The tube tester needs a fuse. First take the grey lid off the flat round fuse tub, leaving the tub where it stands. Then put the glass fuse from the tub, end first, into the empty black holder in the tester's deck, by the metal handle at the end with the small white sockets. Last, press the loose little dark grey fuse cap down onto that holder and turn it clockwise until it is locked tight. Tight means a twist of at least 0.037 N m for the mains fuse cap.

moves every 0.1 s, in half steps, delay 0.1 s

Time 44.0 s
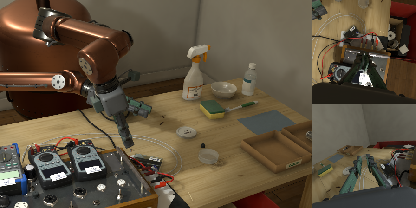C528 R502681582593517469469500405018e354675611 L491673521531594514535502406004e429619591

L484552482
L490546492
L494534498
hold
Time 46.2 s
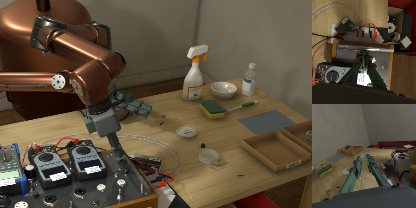C528 R502681582593517469469500405018e354675611 L489686516533594510530500404004e426625589

L499508502
L499510502
L500512500
L500514500
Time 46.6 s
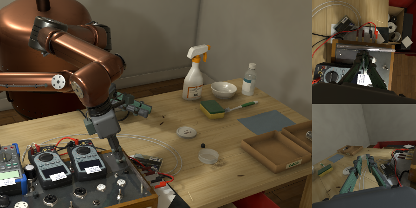C528 R502681582593517469469500405018e354675611 L489687516533594510530500404004e426626589

L500514500
L499514502
L499510502
L499508502
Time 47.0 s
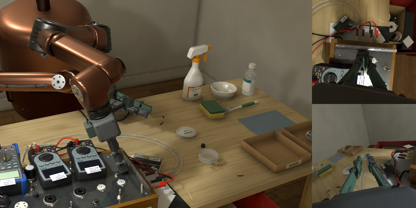C528 R502681582593517469469500405018e354675611 L489690516533594510530500404004e426627589

hold
hold
hold
hold
L499498502500500500510
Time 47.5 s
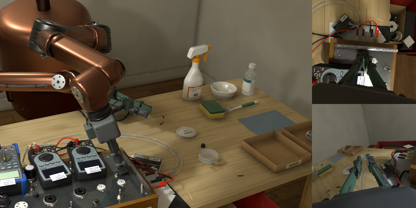C528 R502681582593517469469500405018e354675611 L489690516533594510530500404004e425627589

hold
hold
hold
hold
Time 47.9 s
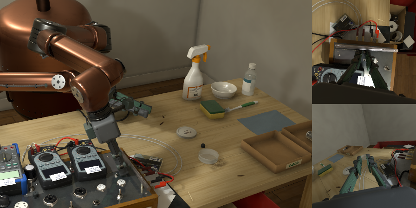C528 R502681582593517469469500405018e354675611 L489690516533594510530500404016e425627589

hold
L498496499
L496488498
L492476499
L486460496
L488450502500504500510
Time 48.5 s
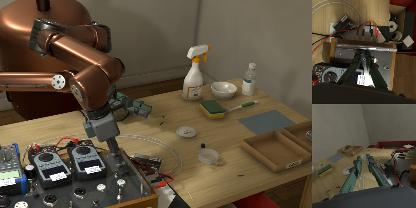C528 R502681582593517469469500405018e354675611 L488689516533594510530500404016e425627589

L499444513501510503500
L523446533502522505500e496446524
L551450559503538508500e497424533
L577458580506550511500e505408545
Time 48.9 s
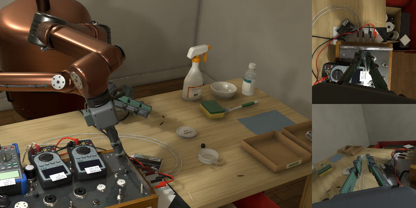C528 R502681582594517469469500405018e354675611 L489681518532594509523501403016e425623590

L590466595507558514500
L597480599507562514500
R500500500 L597498599507564514500
L595514599507564514500
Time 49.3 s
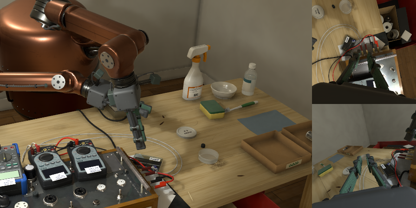C528 R502681582594517469469500405018e354675611 L503676531527596503493505400026e427608597

L595524599507564514500e579416544
L593530598509564515500e595420547
L593532598507566514500
L591532597509566515500
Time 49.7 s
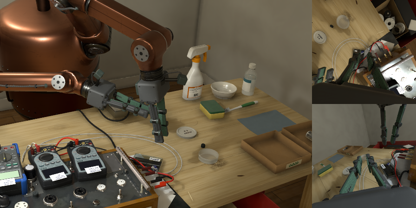C528 R502681582594517469469500405018e354675611 L518679546520598499460507409026e438595604

L593534598507566514500
L594532596507566514500e621462542
L593534598507564514500e617476536
L592534595507564514500e607492525
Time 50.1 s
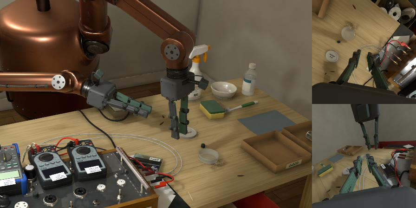C528 R503681582593517469469500405018e354675611 L532684561511599497431506428026e457586611

L591536597507564514500e600504516
L587538591507558514500e585518503
L579546581506548511500e578524500
L565556567504534506500
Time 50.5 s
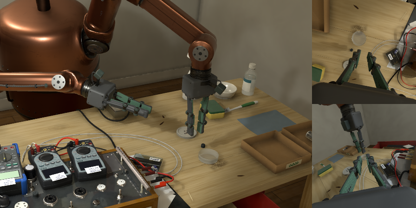C528 R503681582593517469469500405018e354675611 L546690575502600499411501454026e473585615

L550564551
L538562540
L524552530
L515536517
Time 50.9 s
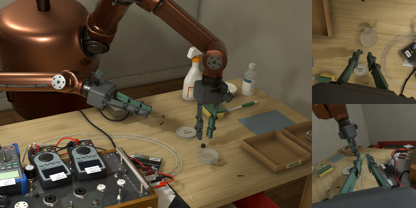C528 R503681582593517469469500405018e354675611 L555699582500600500406500465026e483589615

L507520509500500500500
hold
hold
hold
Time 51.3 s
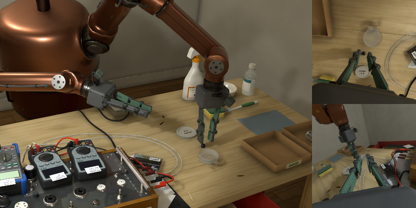C528 R503681582593517469469500405018e354675611 L556703584500600500406500465026e486590615

hold
L500504500
L499512502
L499520502
L499526502
L499528502
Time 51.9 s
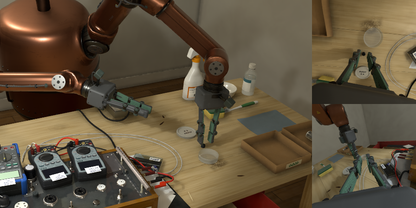C528 R503681582593517469469500405018e354675611 L556705584500600500406500465026e487591615

L499526502
L500518500
L500510500
hold
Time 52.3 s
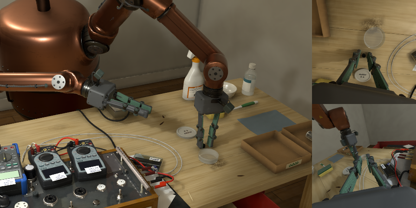C528 R503681582593518469469500405018e354675611 L556709584500600500406500465026e488592614

L500500500500500500474
hold
hold
hold
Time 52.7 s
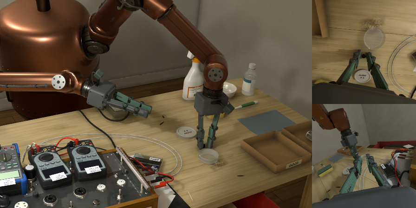C528 R503681582593517469469500405018e354675611 L556709584500600500406500465020e489593614

hold
hold
hold
hold
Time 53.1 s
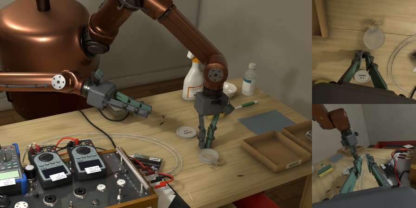C528 R503681582593517469469500405018e354675611 L556709584500600500406500465013e489593614

hold
L499496502
L499490502
L499474502
L498454499
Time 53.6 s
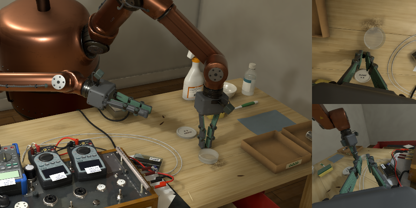C528 R503681582593517469469500405018e354675611 L556709584500600500406500465013e489592614

L492434492500506500500
L483420484500512500500
L465418466500526500500e447478497
L445422444500538500500e434484487
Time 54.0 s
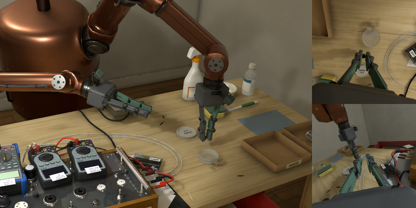C528 R503681582593517469469500405018e354675611 L555699583500600500405500468013e485590615

L428430424500552500500
L416436410500560500500
L412438404500564500500
L409438401500566500500e439496485
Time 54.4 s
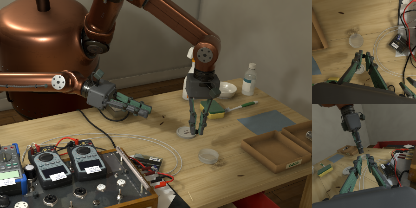C528 R503682582593517469469500405018e354675611 L544689572500600500400500494013e475587614

L408446400500566500500e443504480
L408458398500566500500e451510477
L407474396499566502500e464514476
L408486394499568502500e460526466
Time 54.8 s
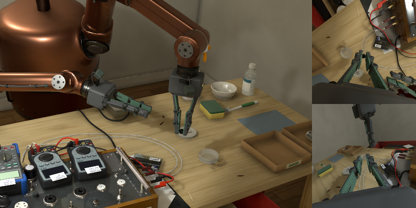C528 R502682582593517469469500405018e354675611 L531681556501600500404501528013e466586612

L409494392499568502500e464532461
L407498391499566502500e468538458
L408498389499566502500e465546455
L409498392499564502500e467550454
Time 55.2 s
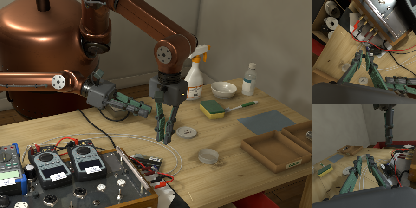C528 R502681582593517469469500405018e354675611 L516680540500600501420500560013e460591606

L412500400499560502500e461556453
L415506408497552501500e457560452
L424512427498538499500e449558457
L435516444498524499500e458546467
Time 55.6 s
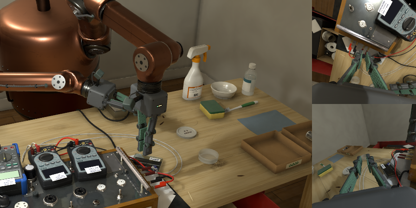C528 R503682582593518469469500405018e354675611 L503680525500600500442500582013e455599599

L448516463e470530479
L462514477e481518488
Le489508495
hold
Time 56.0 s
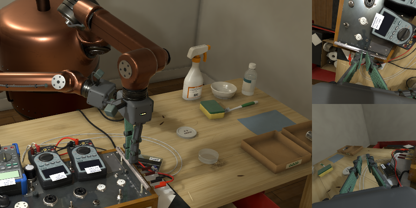C528 R503681582593517469469500405018e354675611 L495683519500600500449500586013e449605595

hold
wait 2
L498500499
L496498498
L493498497
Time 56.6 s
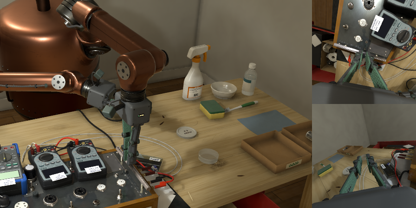C528 R503681582593517469469500405018e354675611 L494683518500600500449500586013e448606594

L489500495
L487500495
L487500495e488508497
L487500495e487514490
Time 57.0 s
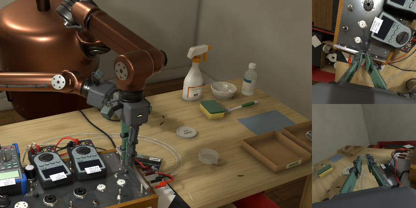C528 R503681582593517469469500405018e354675611 L493683517500600500449500586013e448606594

L487498495e481518490
L485500494e482516490
L487500495
L489504495
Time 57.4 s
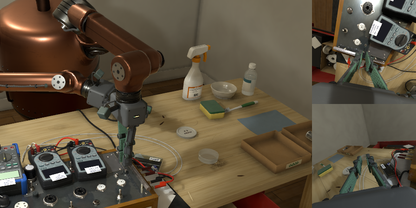C528 R503681582593517469469500405018e354675611 L491683516500600500449500586013e445608593

L494508498
L496512498
L497514501
L499514502
